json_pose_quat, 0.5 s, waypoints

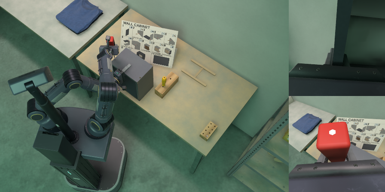R 527 -167 417, 79 8 -61, 10 -99 1, 42. L 478 -275 272, 86 -51 0, 0 0 -100, 16. Base. Camera -528 -621 1924, 44 11 -89, 17 -98 -4
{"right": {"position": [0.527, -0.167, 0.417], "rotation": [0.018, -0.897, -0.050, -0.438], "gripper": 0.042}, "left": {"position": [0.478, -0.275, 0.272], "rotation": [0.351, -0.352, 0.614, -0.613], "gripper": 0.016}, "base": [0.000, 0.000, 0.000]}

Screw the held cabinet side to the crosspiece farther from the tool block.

{"right": {"position": [0.529, -0.169, 0.405], "rotation": [0.017, -0.901, -0.030, -0.432], "gripper": 0.032}, "left": {"position": [0.479, -0.275, 0.273], "rotation": [0.353, -0.353, 0.613, -0.613], "gripper": 0.000}}
